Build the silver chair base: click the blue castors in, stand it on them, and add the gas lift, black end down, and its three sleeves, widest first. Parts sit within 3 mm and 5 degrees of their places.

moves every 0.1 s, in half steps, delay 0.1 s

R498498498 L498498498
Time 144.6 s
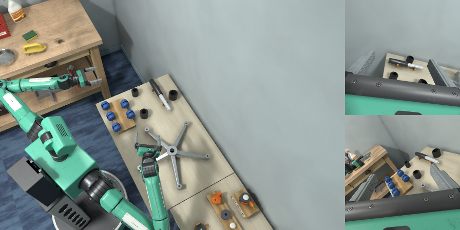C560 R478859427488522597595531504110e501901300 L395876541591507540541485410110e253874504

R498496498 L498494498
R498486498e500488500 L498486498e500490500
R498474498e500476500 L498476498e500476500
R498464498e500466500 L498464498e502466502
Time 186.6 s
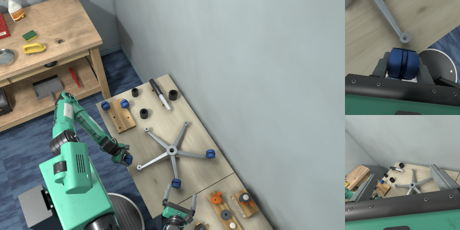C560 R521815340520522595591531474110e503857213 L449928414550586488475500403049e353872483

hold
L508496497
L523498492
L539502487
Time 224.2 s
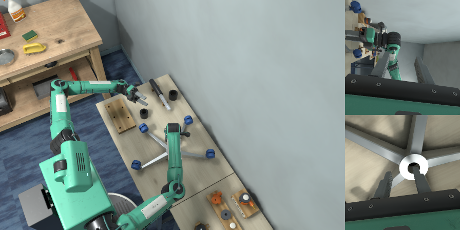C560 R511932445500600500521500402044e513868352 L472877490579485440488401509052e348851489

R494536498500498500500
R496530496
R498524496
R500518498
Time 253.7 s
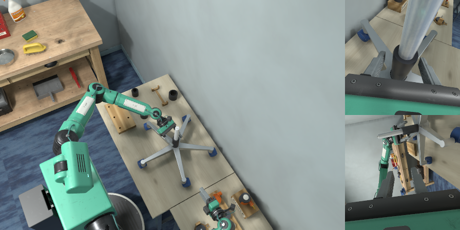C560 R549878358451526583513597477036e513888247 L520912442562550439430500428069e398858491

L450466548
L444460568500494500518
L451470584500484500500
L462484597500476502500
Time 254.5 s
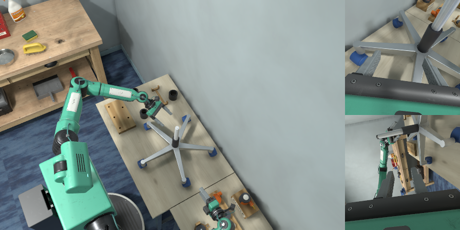C560 R548877358451526583513597477036e513888247 L505906479575551459452499412087e375850495

L497524610502466502500
L501528608502466502500
L503532607500466502500
L505534607500466502500
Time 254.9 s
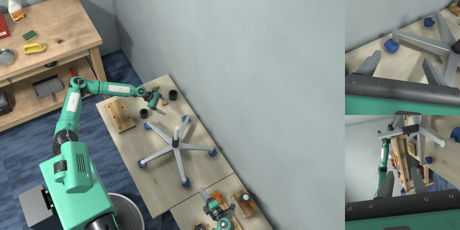C560 R548877358451526583513597477036e513888247 L505912504582553480477499403087e373850495

L505536607502466502500
L504540605502466502500
L504544603502466502500
L504544599502466502500
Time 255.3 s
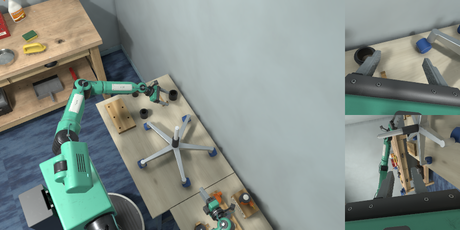C560 R548878358451526583513597477036e513888247 L506921528584554501502499400087e379854494

L502544594502466502500
L502540576502472502500
L500528550500480502500
L500514526500488502500
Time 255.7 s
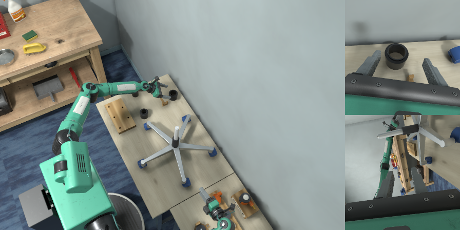C560 R548878358451526583513597477036e513888247 L507930547581555520524499403087e388859492

L499504510
hold
hold
hold
hold
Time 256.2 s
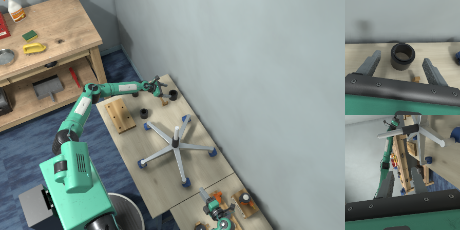C560 R548878358451526583513597477036e513888247 L507932549580556523528500404087e391860492

hold
L500496496
hold
L500498498
hold
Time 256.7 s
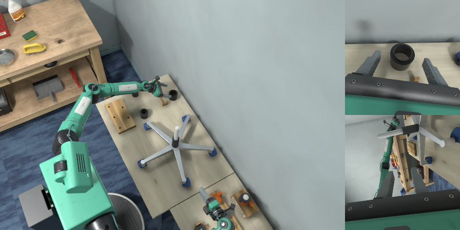C560 R548878358451526583513597477036e513888247 L507932549580556523528500404087e391860492

L498498498
L498498498
L504508498
L514522501
L528540504502502500500
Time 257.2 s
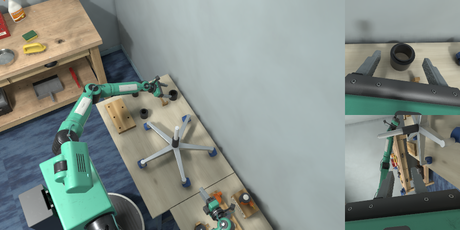C560 R548877358451526583513597477036e513888247 L508933549580556523528500404087e392861491

L536550505
L532548505
L526536504
L520526504
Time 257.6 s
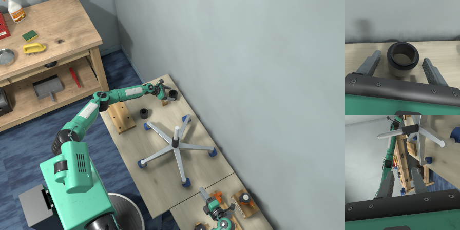C560 R549878358451526583513597477036e513888247 L515943550580556522526500404087e405872484

L516520501
L508510501
hold
hold
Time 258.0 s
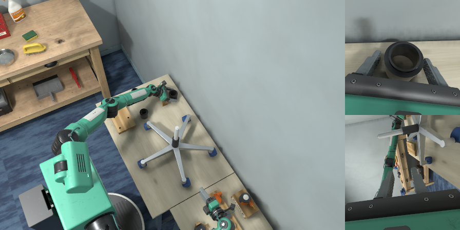C560 R548878358451526583513597477036e513888247 L518948551580556522526500404087e418876477

L496494498500498498474
L496496496
L496496496500500500500
hold
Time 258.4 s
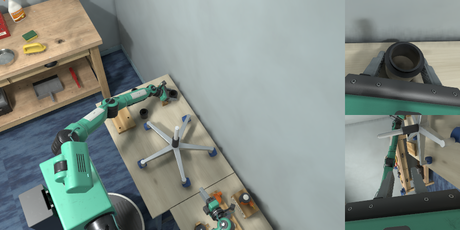C560 R548878358451526583513597477036e513888247 L518948551580555523527500404064e417876477

hold
L498496496500500500496
hold
hold
L496496498
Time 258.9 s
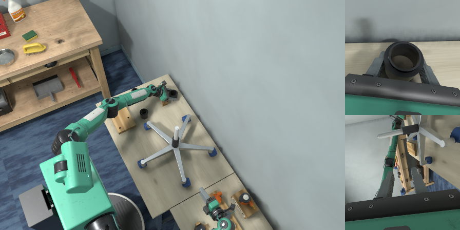C560 R548878358451526583513597477036e513888247 L519948551580556522527500404064e417876477

L496494498
L496480498
L496462498
L496434494
L497410490500502500500
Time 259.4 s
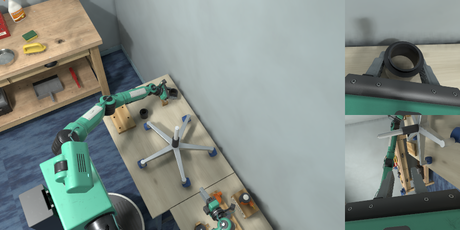C560 R548878358451526583513597477036e513888247 L518943551580556523527500404064e413874480

L497398482500506500500e454422546
L500398470500512500500e461422537
L500402456500516500500e463430531
L500406444500520500500e464438523
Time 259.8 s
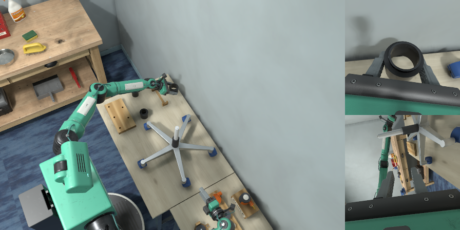C560 R548878358451526583513597477036e513888247 L519922547581556518522501402064e401858491

L502412430500526500500
L502418420498530500500
L501424414500532500500
L501428410500534500500
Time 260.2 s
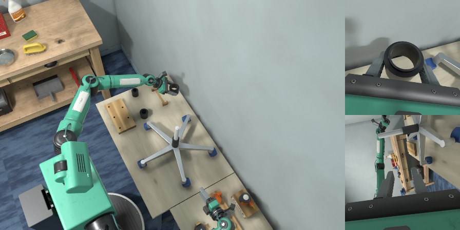C560 R548878358451526583513597477036e513888247 L519904532583556503503500400064e391845495

L501430408500536500500
L503430408500536500500
L501430408500534500500
L501430408500534500500
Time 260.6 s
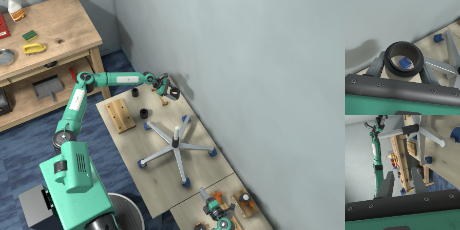C560 R548878358451526583513597477036e513888247 L519889512581556482477501403064e387840496

L499430408500534500500e508482501
L499430408498534500500e516476501
L499430410498534498500
L499432410500536500500
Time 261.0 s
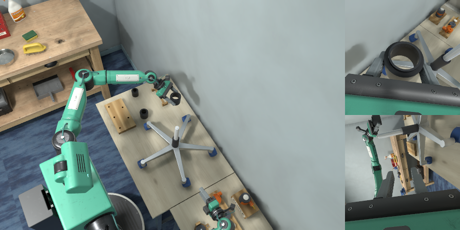C560 R548878358451526583513597477036e513888247 L519874492573556462454500411064e386835497

L497436407500536500500
L496444403500534500500
L496454399500534500500
L497466393500536500500
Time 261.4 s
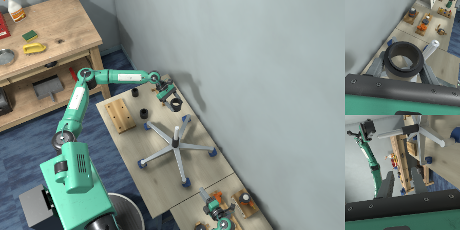C560 R548877358451526583513597477036e514889247 L519861471561556444432500427064e391831497

L496482397498534500500e543494493
L496492403498530500500e543500491
L496496427500522500500e537502493
L496500456500514500500
